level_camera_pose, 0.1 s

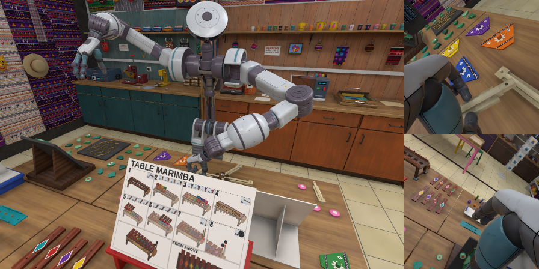R -548 157 1055, 0 100 -1, -37 -1 -93, 119, tips 21 -14 152, 30 130 154, 6 130 155. L -28 671 897, 0 100 -2, 84 -1 -54, 11, tips 24 -35 133, 26 -78 135, 9 -56 79. Base. Camera 1536, 0 43 90, 100 -1 0
R363539514500600499463499407119t500500500i500500500m500500500 L493668474500600498584499446011t500500500i500500500m500500500 B500500500

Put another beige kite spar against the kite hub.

R363539514500600500463500407119 L504671474501600500570499429000t501493498i501508497m500501501
